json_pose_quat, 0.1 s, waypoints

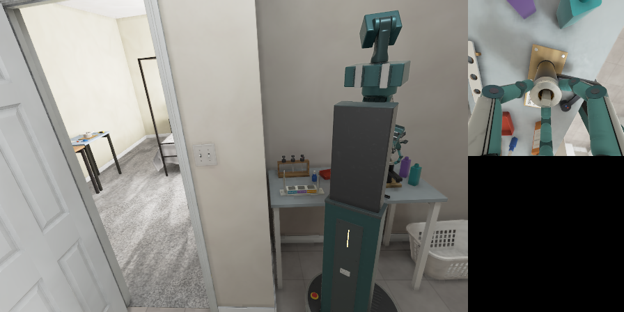R 593 -4 172, 0 0 -100, -94 -33 0, 49, tips 0 -32 152, 28 16 152, -29 16 151. Base. Camera -1124 -257 911, 66 65 -38, 66 -74 -11
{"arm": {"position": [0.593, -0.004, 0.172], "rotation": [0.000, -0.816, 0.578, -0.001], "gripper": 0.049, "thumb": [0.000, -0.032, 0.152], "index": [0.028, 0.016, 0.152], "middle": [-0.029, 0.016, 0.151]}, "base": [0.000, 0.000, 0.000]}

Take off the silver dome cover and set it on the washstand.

{"arm": {"gripper": 0.032, "thumb": [0.000, 0.000, 0.135], "index": [-0.011, -0.007, 0.125], "middle": [0.010, -0.006, 0.126]}}
